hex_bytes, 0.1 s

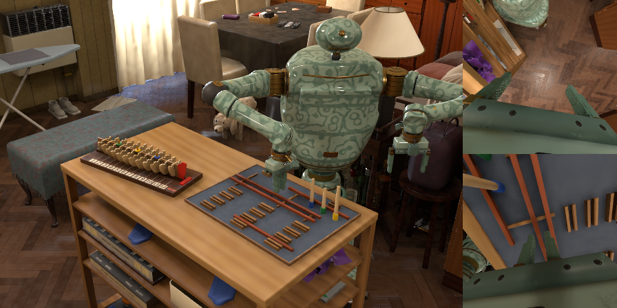R 164 954 1552, -1 100 -1, -75 -1 -66, 20. L 632 921 1625, 0 100 0, 100 0 0, 110. Base. Camera 1016, 0 47 88, 100 1 0

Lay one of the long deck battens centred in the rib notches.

82B7EC8088058027D2D23800800800800800800000800800800
